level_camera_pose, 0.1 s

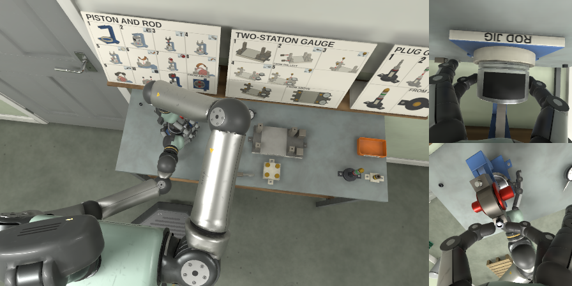R -166 1087 396, -1 100 1, 88 1 -47, 14, tips 0 -17 129, 23 102 129, 0 15 131, -23 103 129. L -159 1251 428, 11 50 86, -99 -1 14, 77, tips 0 52 144, 23 -78 145, 0 -43 144, -23 -77 145. Base. Camera 1307, 0 96 27, 100 0 0
R459772349499600501588501453014t500500500i500500500m500500500r500500500 L460813357511550586401499514077t500500500i500500500m500500500r500500500 B500500500

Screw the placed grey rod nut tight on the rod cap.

R459772349500600500600500495014t500501500i500499501 L460813357511550586401499514062t500486500i500499500m500521496
